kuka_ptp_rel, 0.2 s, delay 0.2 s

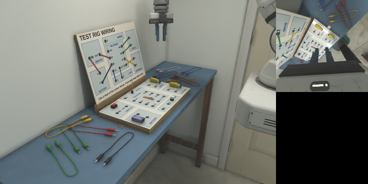R joints 16 36 87 7 66 30, 604 -137 1093, -12 15 -98, -76 -65 0, 22. Torso joints 613. Base. Camera 91 908 1346, 48 -77 -43, -85 -53 0

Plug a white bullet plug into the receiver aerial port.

PTP_REL {A1 2.50, A2 3.14, A3 -2.97, A4 2.16, A5 0.60, A6 4.14}
